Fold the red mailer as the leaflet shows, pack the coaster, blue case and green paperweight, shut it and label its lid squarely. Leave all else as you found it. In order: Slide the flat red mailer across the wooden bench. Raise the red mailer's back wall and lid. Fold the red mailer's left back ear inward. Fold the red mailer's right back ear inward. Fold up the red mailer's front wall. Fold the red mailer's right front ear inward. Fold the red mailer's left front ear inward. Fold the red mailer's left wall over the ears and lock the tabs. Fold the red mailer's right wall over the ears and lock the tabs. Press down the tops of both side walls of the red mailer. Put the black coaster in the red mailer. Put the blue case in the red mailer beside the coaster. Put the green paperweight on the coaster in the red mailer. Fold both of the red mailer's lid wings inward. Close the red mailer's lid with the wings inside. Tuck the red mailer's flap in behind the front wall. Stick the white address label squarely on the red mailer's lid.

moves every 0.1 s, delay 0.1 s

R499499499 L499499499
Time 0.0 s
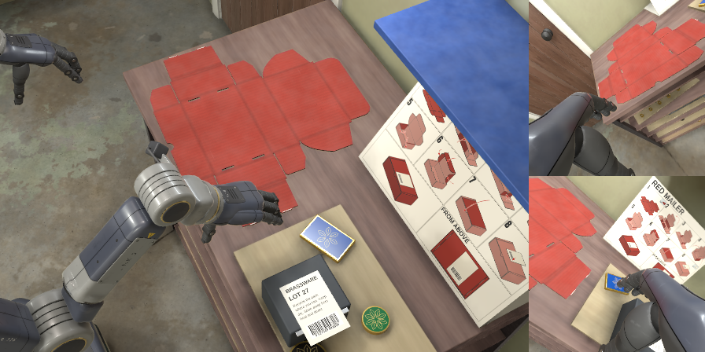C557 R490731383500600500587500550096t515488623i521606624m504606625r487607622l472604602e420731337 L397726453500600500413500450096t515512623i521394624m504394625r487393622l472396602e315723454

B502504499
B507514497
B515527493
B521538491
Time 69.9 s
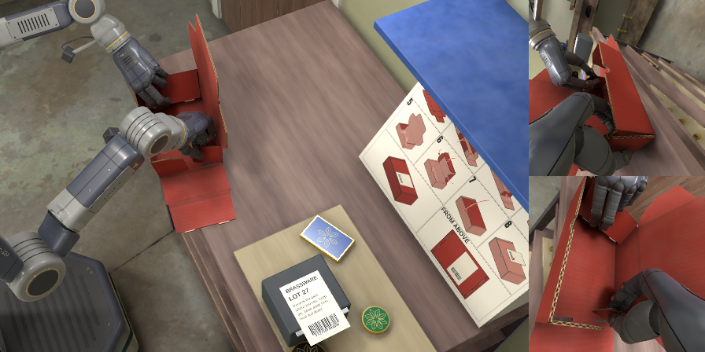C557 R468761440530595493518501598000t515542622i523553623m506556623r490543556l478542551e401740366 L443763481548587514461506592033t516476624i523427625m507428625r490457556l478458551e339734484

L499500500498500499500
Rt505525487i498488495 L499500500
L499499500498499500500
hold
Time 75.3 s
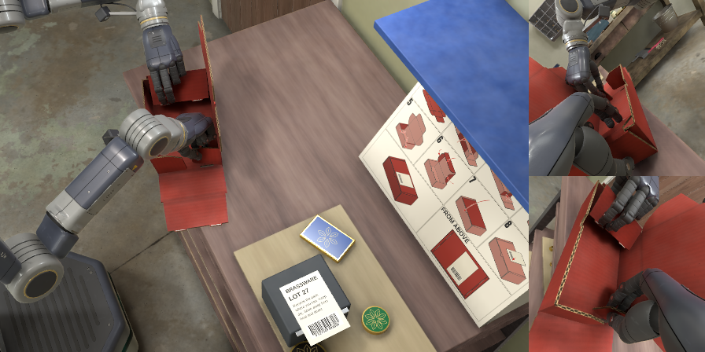C557 R468761440530595493518501598000t517542622i524554624m505555623r490543556l478542551e401739366 L447762482515595472480531593051t514487624i523420626m506421625r489459563l478461560e366717498

hold
L496509502
L496498503t501497500r500503506
L496490502500494502500e488503504
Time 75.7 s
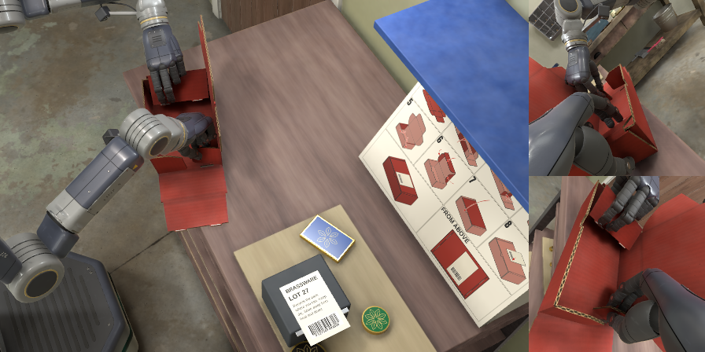C557 R468761440530595493518501598000t517542622i524554624m505555623r490543556l478542551e401740366 L446761483514595473479530593050t515486625i524421626m506421625r490460566l479461560e366717499

L497487498502483501500i499501499r500502503
R499502497t504525487i496487494 L497487495502477501500t500504500i499496500m500496501
L496490497499477501500r500498498
L496494499496479502500t500504499i500497500r500498497
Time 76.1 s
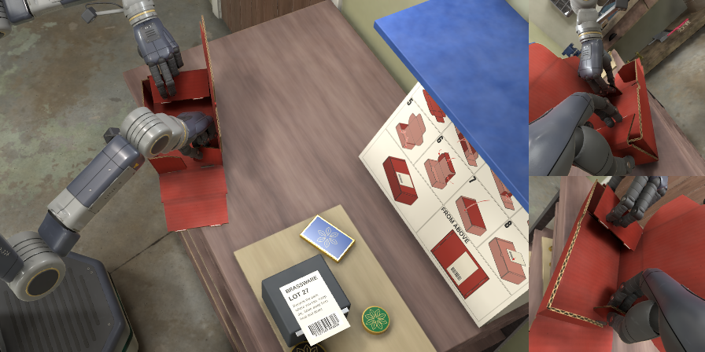C557 R468761440530595493519501598000t517542622i522555624m505554623r490543556l478542551e401740366 L445756482519596479452528583055t515488625i524418625m506417626r490461569l479461560e354724496

L496497500495480502500
L495498500496480504500t500508500i500493500m500493500
L493498499496482507500m500493499
L492498497495483507500t500506500i500494500m500494499e486508490
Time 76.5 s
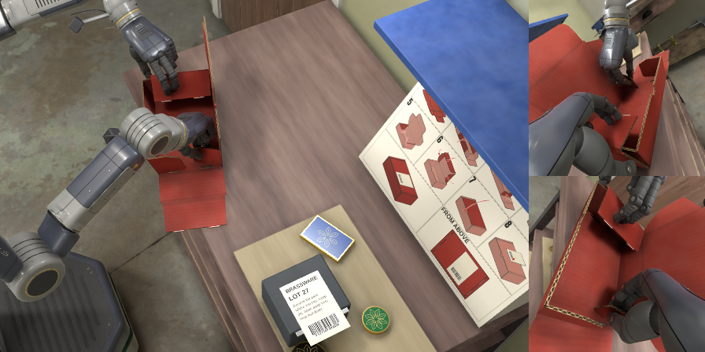C557 R468761440530595493519501598000t517543622i522555624m505554623r490543556l478542551e401740366 L443755483519596478428529563069t515495625i524412625m506411626r490460567l479461560e346730490

L493499495494481506500t500504500i500495500m500496500e485510486
L495500493493480505500t500502500i500498500m500499500
L497500491492480503500
L500500493493485501500t500497500i500501500
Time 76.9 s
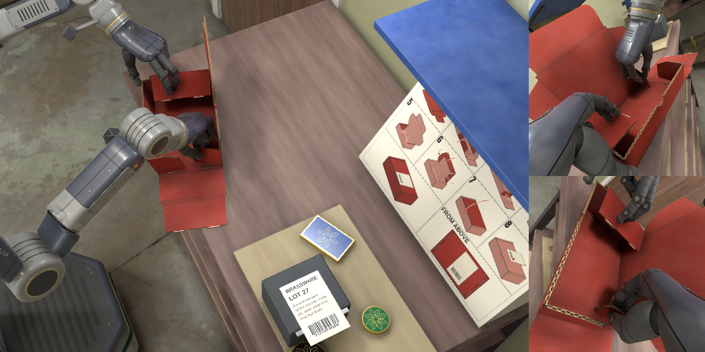C557 R468761440530595493519501598000t517542622i522555624m505554623r490543556l478542551e401740366 L441755480519594473411528536075t515498625i524408625m506408625r490460567l479461560e339736482

L502500496494494500500t500485500i500506500m500507500r500500498l500500498
L503501499496502500500t501476499i499511500m500512499r500500497
Rt503525487 L504502501499507501500t502466494i499518499m500518497r500500497l501500497
L504501501502509502500t501479496i499512499m500513498r500500497
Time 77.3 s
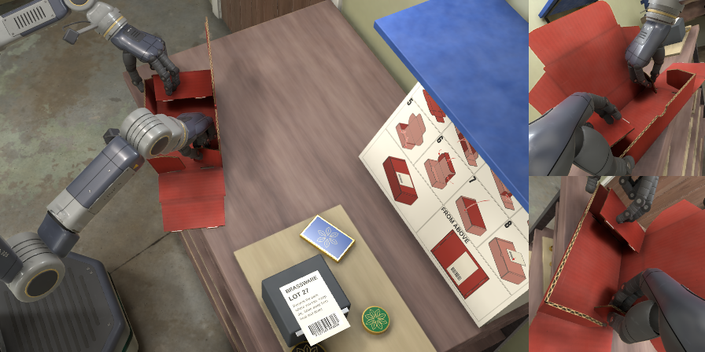C557 R468761440530595493519501598000t517543622i522555624m505554623r490543556l478542551e401740366 L442755479519593468411530533043t516477624i523420625m506418624r490460564l479460557e340735482

L503501501505509504500t501489498i500510499m500512500r500500497l501499498
L502501500505506504500t500501501r500500497l500500498
L500502499502503502500t499502501i501502500m500506501r500500497l500500498
Lt499502501r500500497l500500498
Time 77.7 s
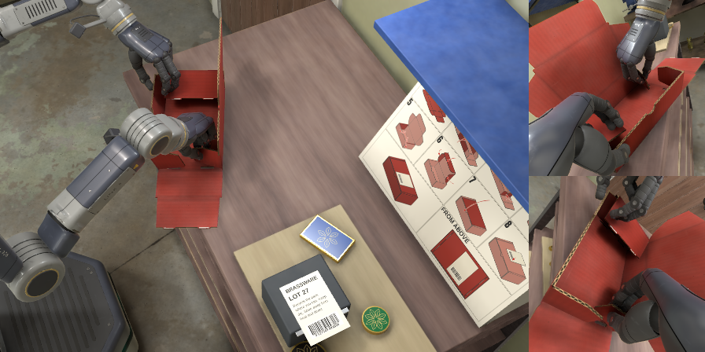C557 R468761440530595493519501598000t517543622i522555624m505553623r490543556l478542551e401740366 L443756480512595471413524543027t516471623i523430624m507427624r490460560l479460555e344732488

L500501500t499512501i501493501m500496501r500499498l500499498
Lt499515501i500489501m500491500r500498500l500499500
L499500500t500511501i500493501m500493501r500501504l501502504
Lt500510500i500493500m499491500
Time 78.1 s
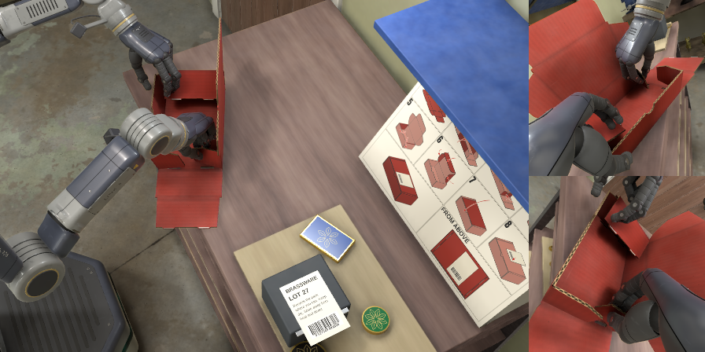C557 R468761440530595493519501598000t517543622i522555624m505553623r490543556l478542551e401740366 L443756480512595471413524543048t515484624i524420626m507420625r490460560l479460555e344732488

Rt502525487i499485493m500490494 Lt500506500m499493500r500502503
Lm499493500r500500502l500500502
hold
Lm500499500r500499501
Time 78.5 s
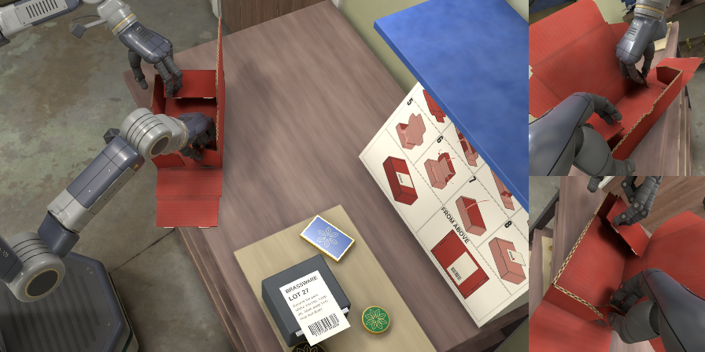C557 R468761440530595493519501598000t517542622i525555624m504553623r490543556l478542551e401740366 L443756480512595471413524543060t515490624i524416625m506412625r491461564l479461558e344732488

Lr500499501l500500501
R499504499 Lm500502500r500499501l500500501
R499509499 Lr499499502
R499511499 L503500500500503500500m501503501
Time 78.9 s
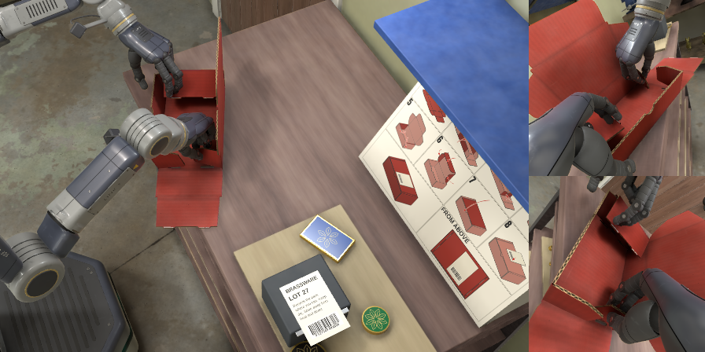C557 R468762440530595493519501598000t517542622i525555624m504553622r490543556l478542551e401740366 L443756480512595471413524543060t515490624i524416625m506413625r490460565l479461559e344732488

L509501503500509500500
L514501505500514499500m501502500
R500510499 L517501505500515499500m500502500
Rt503526486i496487494m501490495 L514500504500512499500
